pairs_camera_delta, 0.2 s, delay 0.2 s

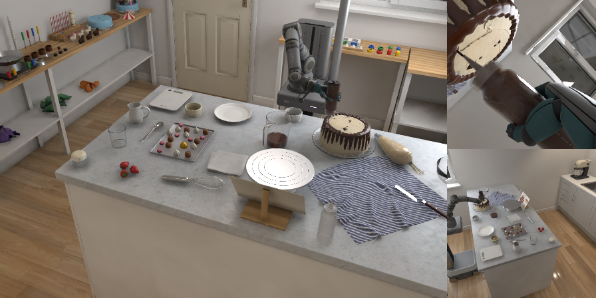R 496 -221 1941, 28 58 -76, 96 -15 24, 23, tips 13 22 103, 18 61 103, 3 54 104. Base. Camera 1162, 1 -82 -57

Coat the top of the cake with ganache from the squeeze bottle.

position x=+17 y=-27 z=+41 rotation rx=+0.1 ry=-0.2 rz=+0.0 grip=-15 thumb thumb_x=+3 thumb_y=+28 thumb_z=-11 index index_x=-1 index_y=-16 index_z=-3 middle middle_x=+0 middle_y=-8 middle_z=-2 | base forward=+0 left=+0 turn_left=+0.0
